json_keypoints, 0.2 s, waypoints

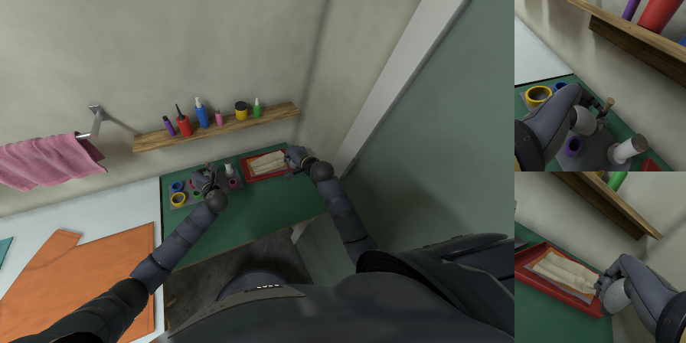R 559 -250 76, 40 10 -91, 91 6 41, 0, tips 21 44 80, 18 48 124, 6 44 74, -10 40 66, -23 39 59. L 586 79 79, 78 -33 -53, -39 -92 0, 3, tips 15 -35 124, 16 -61 125, 6 -45 63, -11 -43 56, -22 -42 51. Base. Camera 122 -17 652, 58 -14 -81, -23 -97 0
{"right": {"points": [511.6, -261.6, 185.8, 550.3, -250.2, 72.3, 568.6, -248.9, 80.5], "thumb": [21.5, 44.1, 80.5], "index": [17.5, 47.5, 124.5], "middle": [5.8, 43.7, 74.3], "ring": [-10.2, 39.9, 65.9], "little": [-22.6, 38.9, 59.3]}, "left": {"points": [491.5, 118.3, 142.0, 581.1, 68.2, 78.8, 590.0, 89.3, 78.9], "thumb": [15.3, -34.9, 123.9], "index": [15.5, -60.6, 124.9], "middle": [6.4, -45.1, 62.6], "ring": [-10.5, -43.4, 55.6], "little": [-22.0, -41.8, 50.9]}, "base": [0.0, 0.0, 0.000]}

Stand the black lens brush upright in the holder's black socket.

{"right": {"thumb": [21.9, 43.7, 81.4], "index": [17.6, 46.9, 124.1], "middle": [6.1, 43.8, 75.1], "ring": [-10.2, 39.9, 66.6], "little": [-22.5, 38.8, 59.7]}, "left": {"points": [490.6, 118.5, 136.9, 580.7, 69.6, 73.7, 588.6, 88.3, 73.7], "thumb": [16.3, -44.8, 121.0], "index": [16.9, -52.1, 122.7], "middle": [6.4, -45.1, 62.5], "ring": [-10.7, -43.7, 55.3], "little": [-21.5, -41.8, 50.9]}}
